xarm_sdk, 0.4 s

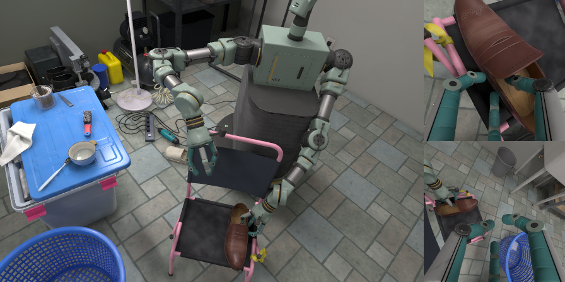R 606 -309 695, 59 38 -71, 60 -80 7, 38, tips 0 -8 145, 22 11 146, -42 24 147. L 585 -83 261, 26 -40 -88, -7 -91 40, 38, tips 0 29 144, 25 -11 146, -22 -12 146. Camera 1142 -343 1418, -68 4 -73, -6 99 11
right.set_servo_cartesian([606.2, -309.4, 694.6, 174.1, -44.1, 41.2])
right.set_gripper_position(229)
right.move_thumb(0.0, -8.0, 144.6)
right.move_index(22.4, 11.0, 145.9)
right.move_middle(-41.9, 24.4, 146.5)
left.set_servo_cartesian([585.1, -82.7, 260.8, 155.6, -15.2, 2.7])
left.set_gripper_position(227)
left.move_thumb(0.0, 28.8, 143.9)
left.move_index(24.8, -11.4, 146.1)
left.move_middle(-21.6, -12.4, 146.3)

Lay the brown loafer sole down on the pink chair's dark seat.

right.set_servo_cartesian([606.4, -309.6, 694.7, 174.0, -44.1, 41.3])
right.move_thumb(0.0, -7.7, 144.0)
right.move_index(22.6, 11.1, 146.0)
right.move_middle(-41.2, 24.6, 146.6)
left.set_servo_cartesian([584.7, -82.5, 260.4, 155.6, -15.3, 2.7])
left.set_gripper_position(277)
left.move_thumb(0.0, 41.5, 146.2)
left.move_index(24.8, -11.2, 146.2)
left.move_middle(-23.0, -12.2, 146.8)
